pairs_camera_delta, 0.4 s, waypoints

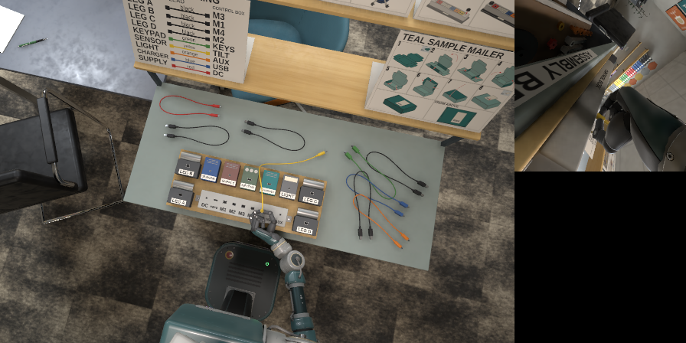R 16 137 1209, -2 -98 20, -99 4 10, 0, tips 18 36 106, 18 57 108, 6 45 63, -10 43 56, -22 42 51. Base. Camera 2155, -1 -16 -99

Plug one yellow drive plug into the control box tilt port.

position x=+3 y=+3 z=+12 rotation rx=-0.4 ry=+0.5 rz=+0.1 grip=+1 thumb thumb_x=+3 thumb_y=+22 thumb_z=-16 index index_x=+5 index_y=-22 index_z=-17 middle middle_x=+0 middle_y=+1 middle_z=-1 ring ring_x=+0 ring_y=+0 ring_z=+0 little little_x=+1 little_y=-1 little_z=+1 | base forward=-1 left=+0 turn_left=+0.0
